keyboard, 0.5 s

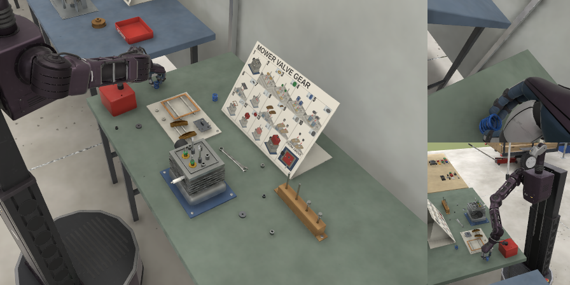R -229 1055 1421, 0 100 0, 70 0 71, 20, tips 12 23 105, 20 54 106, 5 56 105, -8 34 56, -18 33 50. Base. Camera 1080, 1 70 71, 100 -1 0

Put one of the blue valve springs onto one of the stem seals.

> x18 thumb 1 6 -2 index -1 -5 -2 middle 0 -2 -1 ring 0 0 -2 little 0 0 -1
